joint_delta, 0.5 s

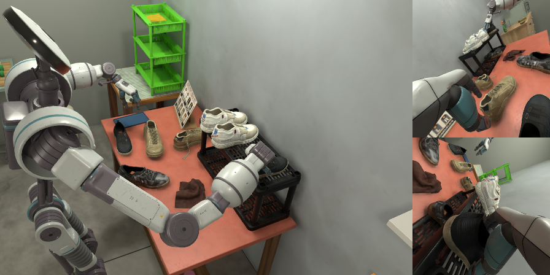R joints 55 38 -35 81 79 -60 -82, 848 -241 319, 60 1 -80, 4 100 4, 92, tips 21 2 153, 30 114 154, 6 114 154. L joints -11 61 19 92 104 -62 -63, 498 600 215, 13 -12 -98, -70 69 -18, 37, tips 21 -20 155, 23 -100 157, 7 -55 109. Torso joints 562. Base. Camera -20 -1189 1399, 40 69 -61, 88 -46 7

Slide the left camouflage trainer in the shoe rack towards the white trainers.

R500500500500500500500501t500500500i500500500m500500500 L500500500500500500500582t501533497i506471496m499426545 B500500500
